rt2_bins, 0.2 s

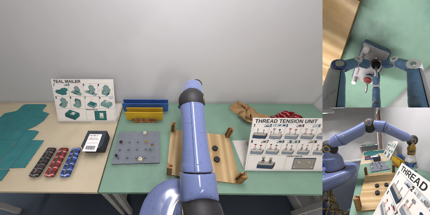R 600 -274 61, -1 0 -100, 90 -43 -1, 27, tips 0 -21 132, 19 10 132, -19 11 132. Base. Camera 19 125 789, 69 -22 -69, -31 -95 0

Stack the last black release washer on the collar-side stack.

0 127 134 150 128 128 127 206 128 128 128 128 128 128 128 128 128 128 128 128
